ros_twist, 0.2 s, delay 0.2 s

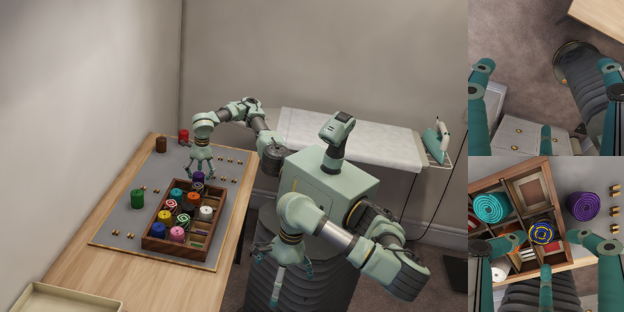R 152 -513 949, 0 -1 -100, -98 19 0, 62, tips 0 -39 146, 34 20 147, -34 19 146. L 427 168 1123, 0 0 -100, 0 -100 0, 142, tips 0 82 147, 71 -41 147, -71 -41 147. Base. Camera 1125 617 2014, -60 -58 -54, -74 67 10

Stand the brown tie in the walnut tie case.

right_twist: {linear: {x: -0.010, y: -0.009, z: -0.003}, angular: {x: 0.01, y: -0.01, z: 0.00}}
right_gripper: {position: 0.062}
right_thumb: {thumb_x: 0.000, thumb_y: 0.000, thumb_z: 0.000}
right_index: {index_x: 0.000, index_y: 0.000, index_z: 0.000}
right_middle: {middle_x: 0.000, middle_y: 0.000, middle_z: 0.000}
left_twist: {linear: {x: -0.012, y: -0.010, z: 0.006}, angular: {x: 0.01, y: -0.01, z: 0.00}}
left_gripper: {position: 0.142}
left_thumb: {thumb_x: 0.000, thumb_y: 0.000, thumb_z: 0.000}
left_index: {index_x: 0.000, index_y: 0.000, index_z: 0.000}
left_middle: {middle_x: 0.000, middle_y: 0.000, middle_z: 0.000}
cmd_vel: {linear: {x: -0.196, y: -0.157}, angular: {z: -0.10}}
